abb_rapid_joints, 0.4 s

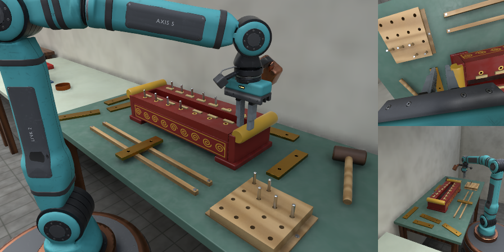R joints 41 -5 107 1 78 -45, 469 -357 942, 1 1 -100, -6 100 1, 22. Camera -94 -809 1280, 57 70 -43, 76 -65 -3
MoveAbsJ [41.5,-4.9,106.9,0.6,78.0,-45.2], vmax, fine, tool0;
g_MoveTo 21.7;

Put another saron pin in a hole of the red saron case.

MoveAbsJ [51.8,-1.1,108.6,0.1,72.4,-55.4], vmax, fine, tool0;
